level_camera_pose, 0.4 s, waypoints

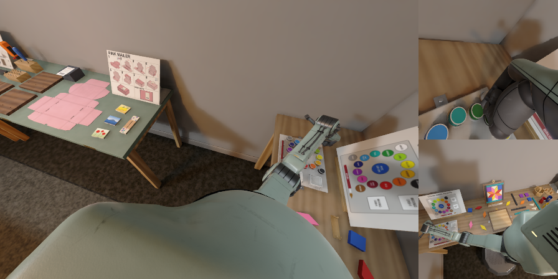R 618 718 469, 0 100 1, 96 -1 27, 0, tips 28 53 96, 23 58 149, 8 53 90, -13 48 80. Base. Camera 765, 0 82 57, 100 0 0
R654679367500600501596499527000t500500500i500500500m500500500r500500500 B500500500

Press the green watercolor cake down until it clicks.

R651686367500600500596500527000i500499500
